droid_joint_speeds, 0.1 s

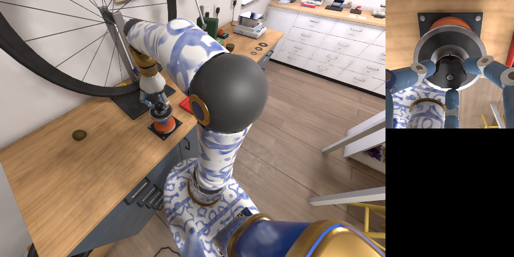R joints 3 -3 4 104 1 78 104, 408 6 159, 1 1 -100, -23 -97 -1, 39, tips 0 -27 146, 26 12 147, -22 16 146. Torso joints 441. Base. Camera -1 111 554, 47 -32 -83, -57 -82 0

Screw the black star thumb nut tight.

[-0.01, -0.09, 0.03, -0.40, -0.08, 0.39, 0.32, 0.56, 0.000, -0.058, 0.005, 0.044, 0.026, 0.005, -0.045, 0.020, 0.016, 0.000, 0.000, 0.000, 0.00]
